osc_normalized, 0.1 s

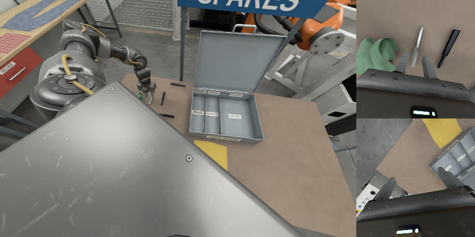R 408 -276 1317, 0 0 -100, 0 100 0, 110. L 375 566 868, 0 0 -100, 52 -85 0, 36. Base. Head 42 62. Camera 98 43 1560, 35 32 -88, 67 -74 0

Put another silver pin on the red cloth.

[0.000, 0.000, 0.000, 0.000, 0.000, 0.000, -1.00, -0.005, 0.000, -0.041, 0.000, 0.000, 0.000, 0.34, 0.000, 0.000, 0.000, 0.000, 0.000]
